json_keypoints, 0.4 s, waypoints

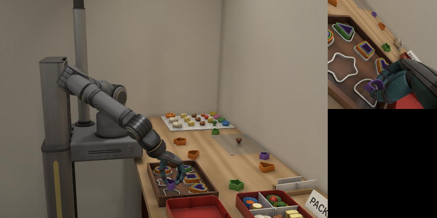R 228 -401 61, 0 1 -100, 100 -1 0, 22, tips 13 20 105, 18 55 106, 3 55 105. Base. Camera 9 -1390 547, 18 95 -24, 98 -19 1
{"arm": {"points": [228.1, -401.7, 181.3, 207.0, -400.5, 61.4, 248.7, -400.8, 61.3], "thumb": [13.0, 20.5, 104.6], "index": [18.2, 54.8, 105.7], "middle": [3.3, 54.7, 105.2]}, "base": [0.0, 0.0, 0.000]}

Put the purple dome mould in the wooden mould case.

{"arm": {"points": [232.3, -405.1, 158.2, 217.3, -401.4, 38.4, 244.5, -401.8, 38.1], "thumb": [13.8, 27.2, 103.4], "index": [17.9, 50.4, 104.5], "middle": [3.4, 52.5, 104.4]}, "base": [-0.1, 0.0, 0.000]}
